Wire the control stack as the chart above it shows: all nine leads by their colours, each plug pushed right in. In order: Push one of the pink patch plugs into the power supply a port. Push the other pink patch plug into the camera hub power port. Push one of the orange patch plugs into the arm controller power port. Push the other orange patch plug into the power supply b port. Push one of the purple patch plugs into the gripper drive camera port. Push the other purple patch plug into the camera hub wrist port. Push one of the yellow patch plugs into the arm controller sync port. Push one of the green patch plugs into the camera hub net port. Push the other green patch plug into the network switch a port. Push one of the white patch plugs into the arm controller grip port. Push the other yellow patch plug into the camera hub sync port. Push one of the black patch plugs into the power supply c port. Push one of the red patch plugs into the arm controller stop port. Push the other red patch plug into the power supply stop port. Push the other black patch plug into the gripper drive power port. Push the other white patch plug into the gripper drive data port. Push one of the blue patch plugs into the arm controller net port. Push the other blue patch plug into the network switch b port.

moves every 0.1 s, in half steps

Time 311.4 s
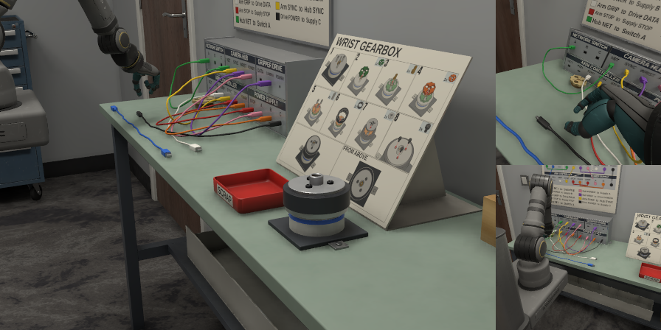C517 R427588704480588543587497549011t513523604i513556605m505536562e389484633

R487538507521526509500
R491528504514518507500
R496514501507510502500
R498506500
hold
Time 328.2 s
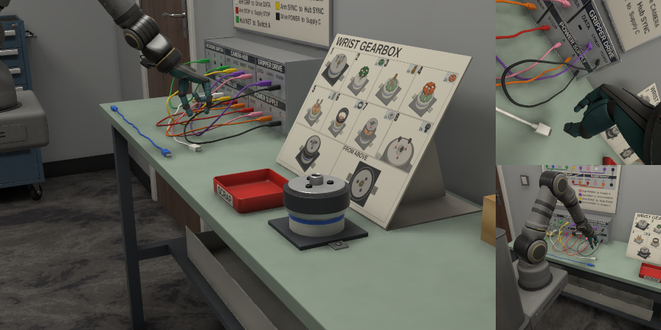C517 R469584623510597479596497529014t513520605i513558605m506536562e391480610

R482530494479462491500
R482530494483464490500
R486524495488472493500
R493516498493482496500
R498506499495490497500
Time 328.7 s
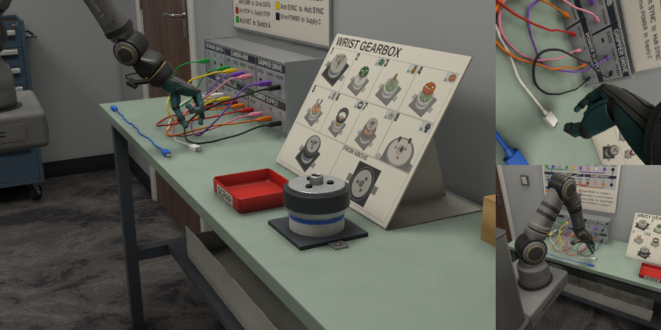C517 R466590622522593471585496552014t513520605i513558605m506536562e394482602

hold
R500500500
hold
hold
R500524500500498500500
R498548500500496500500
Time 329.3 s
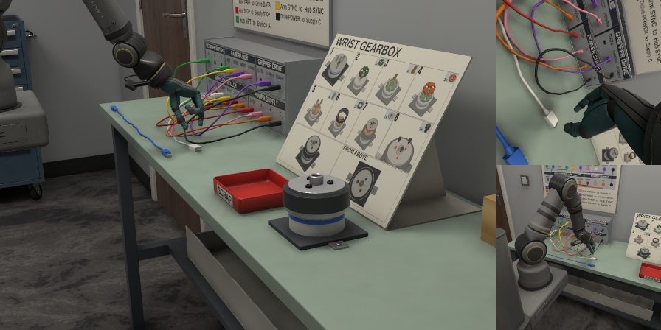C517 R466591622524592470584496554014t513520605i513558605m506536562e395483601

R498560500500494500500
R500554500
R500544500
R500534500
R500518500
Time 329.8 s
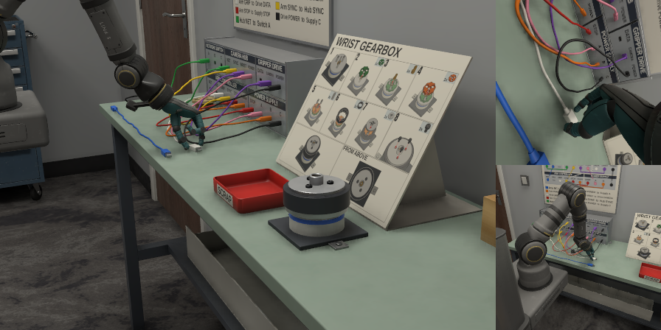C517 R466603622524592471583496556014t513520605i513558605m506536562e404490599

hold
R500504500
Rt501500500
hold
Rt502504500i500498500
Rt502506500i500496500
hold
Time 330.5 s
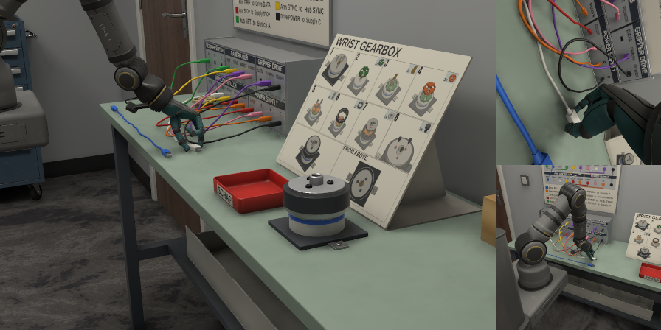C517 R466604622524592470583496556013t511521605i513557605m506536562e404491599

Rt502507500i500496500m499501500
Rt502507499i500496500
Rt502508499i500495500
Rt502507499i500495500
Rt502507498i500495498
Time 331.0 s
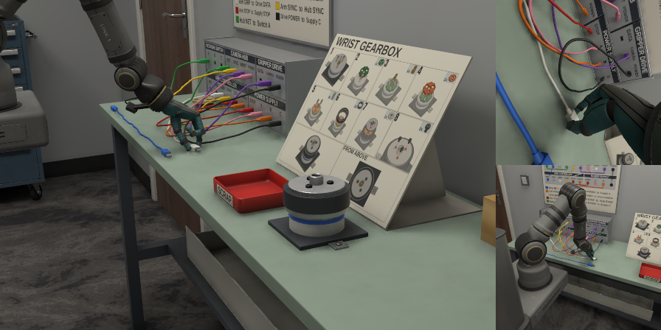C517 R466604622524592470583496556007t511526605i513552606m505537562e404491599

Rt503517494i502486494m500500498
Rt505526489i505477489m500500497
R502500500t505528488i504476489
R502492500m500500497
R502482500i505476489
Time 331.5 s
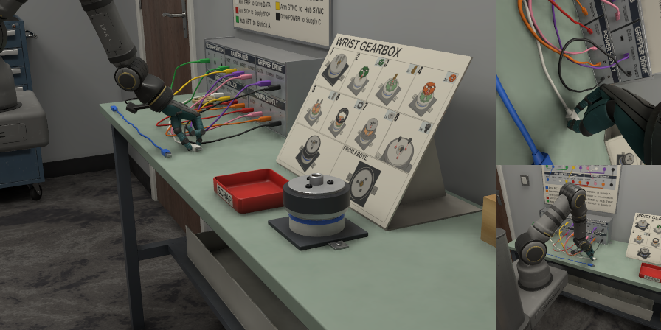C517 R466604622524592471583496556004t510528604i515551605m505537559e404491599

R500466500t505519493i502482492m500500497
R500456500t505511497i501489496
R500464500i501489496m500500497
Ri499489496
Rt503513496m501500498
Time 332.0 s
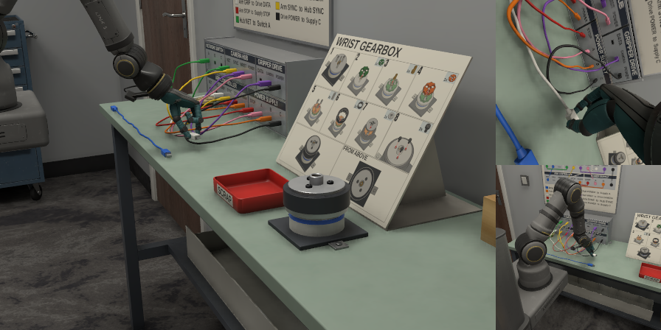C517 R466597622524592471583496556005t512527605i514551605m505537555e399486600

Rm501500498
hold
hold
R482494504500484500500
R464490511500468500500
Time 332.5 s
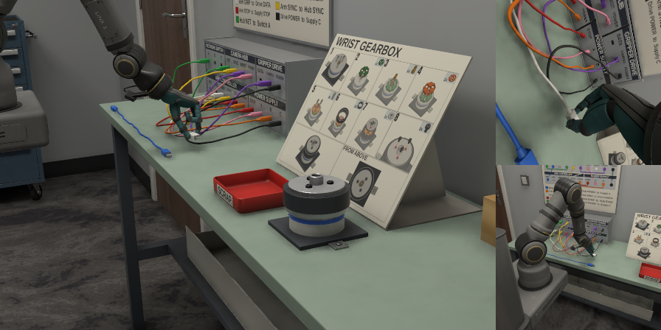C517 R465597622525592471581496558005t512527605i513551605m506537553e399486599

R450486514500456500500
R450486516500454500500t502516495i502486495m499501499
R453486517500454500500t502518494i503484494
R455484519501456498500t502521492i503481492
R456482523501456498500t503523491i504479491e474504434
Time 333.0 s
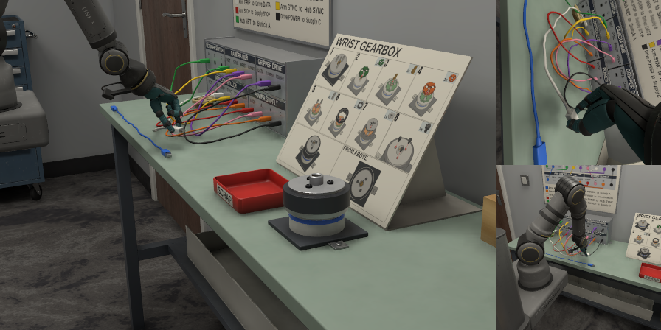C517 R454593627534592481556496583005t512527604i513551605m505538552e392483588

R459482524502456500500t504525489i505477489
R462480530500454500500t504526488i505476488
R466480531500454500500
R469476534500454500500t503525489i505475488
R474474531502456500500
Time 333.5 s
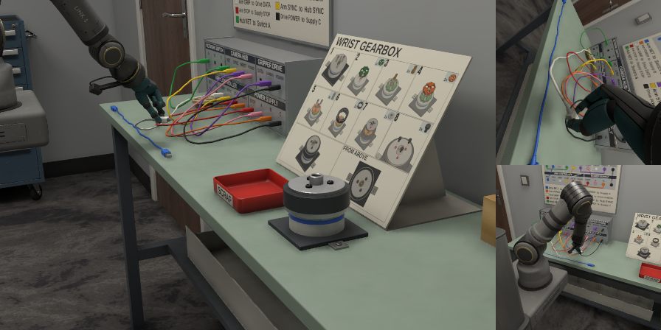C517 R445589634539592494523496597004t512528604i513551605m505538552e387487573

R482470529502456500500
R489466523502456500500
R498460519502456500500
R503456514502456500500
R510452508502456500500t503523491i504478490
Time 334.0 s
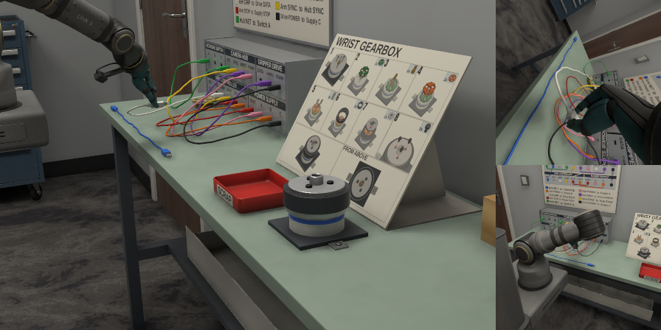C517 R443580640539592509488495599004t511528604i513551605m505538552e385505555

R514452505502456500500t504524490i505476489
R513460503500464500500t503522491i504478490
R509470504500474500500t503524490i504476489
R505484503500486500500t502517494i503483493
Rt502511497i502488496
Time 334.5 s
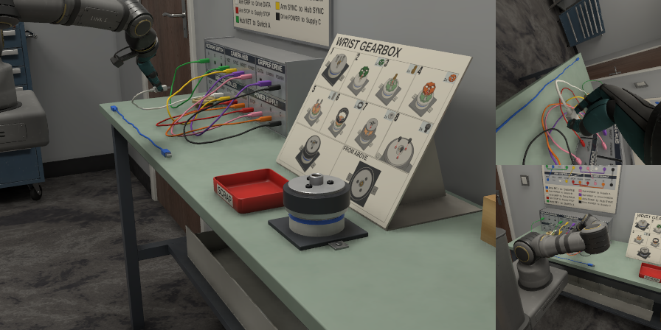C517 R445572641536591519463495593004t511528604i513551605m505538552e388515552

hold
Rt502512496
Ri502489496
hold
hold
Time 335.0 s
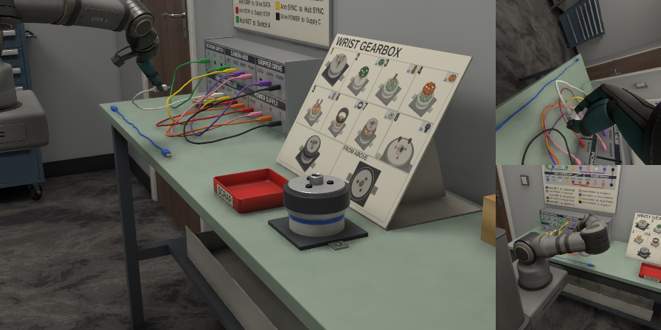C517 R445572641536591520463495593005t511527604i513551605m505538552e388516552

R500500502
hold
hold
hold
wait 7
B501501500
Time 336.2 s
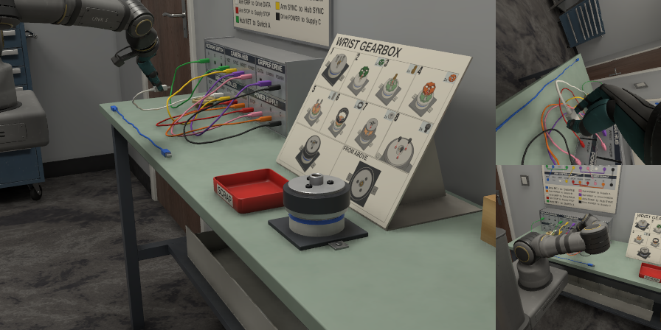C517 R445572641536591520463495593005t511527604i513552605m505538552e388516552

B510503500
R502500501 B525507500
B539511500
B547514500
B547514500
